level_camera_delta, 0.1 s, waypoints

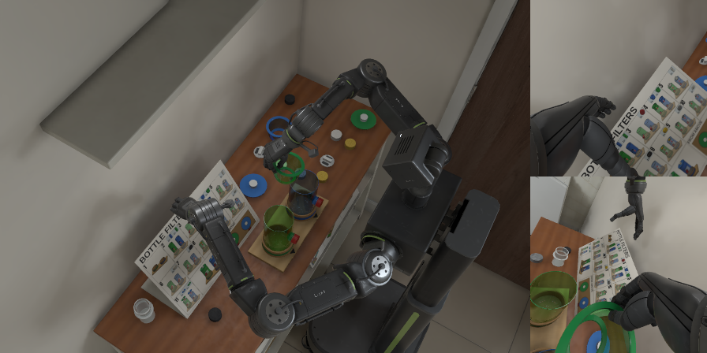R 38 1389 895, 0 100 0, -95 0 -30, 0, tips 13 32 104, 20 42 105, 6 43 104, -9 35 47, -18 35 42. L -195 1372 715, 0 100 0, 66 0 -75, 81, tips 13 19 99, 18 -98 99, 3 -98 101, -11 -98 98, -23 -94 81. Base. Camera 1704, 0 85 53, 100 0 0

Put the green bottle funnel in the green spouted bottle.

R490511438500505501500t503517493i498493497m499493496r500500500l501499501 L500500500500500500500t500500500i500499499m500500500r500501500l500497498 B500500500
